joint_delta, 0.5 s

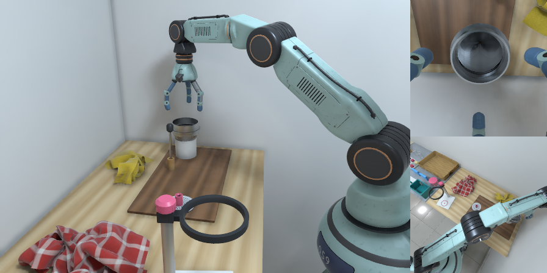R joints 60 43 46 8 87 -8, 326 -540 213, 0 1 -100, 62 -79 -1, 115, tips 0 -65 146, 57 32 147, -57 33 147. Torso joints 235. Base. Camera 519 531 535, -22 -90 -38, -97 24 0

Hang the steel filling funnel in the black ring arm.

R499498510499489495501t500500500i500500500m499500500 B500500500
